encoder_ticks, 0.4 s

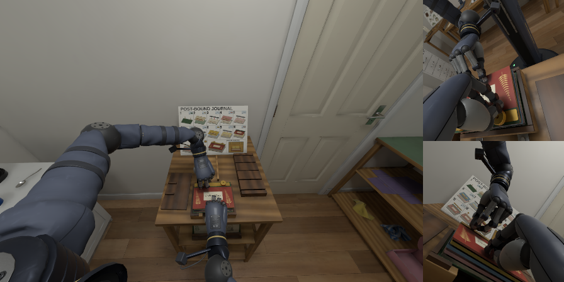R joints -12 0 -54 110 -69 -36 57, 397 121 78, 68 26 -69, 65 24 72, 0, tips 12 49 121, 21 50 125, 3 53 127, -13 47 121, -28 49 109. L joints 86 41 -107 83 127 -79 -110, 465 185 86, 0 -2 -100, 78 62 -1, 0, tips 28 -52 117, 23 -57 125, 2 -49 121, -10 -43 56, -22 -41 51. Torso joints 760. Base. Camera 129 26 633, 74 25 -63, 32 -95 0
1913,2045,1436,3301,1266,1637,2699,0,12,49,121,21,50,125,3,53,127,-13,47,121,-28,49,109,3023,2511,831,2993,3495,1149,802,0,28,-52,117,23,-57,125,2,-49,121,-10,-43,56,-22,-41,51,760,0,0,2048

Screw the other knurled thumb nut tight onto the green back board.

1917,2043,1438,3299,1278,1633,2690,0,15,48,121,21,44,124,4,47,124,-13,46,121,-28,49,109,3065,2356,768,2934,3363,928,374,0,21,-72,106,19,-33,115,5,-39,116,-10,-43,56,-21,-41,52,757,0,0,2048
